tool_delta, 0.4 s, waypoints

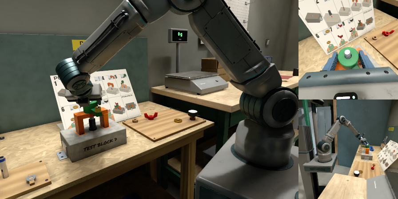R -232 184 680, -11 58 81, 99 0 13, 58. Base. Camera 355, -1 25 97, 100 2 0

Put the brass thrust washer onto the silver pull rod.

R500501496500500500514 B500500500
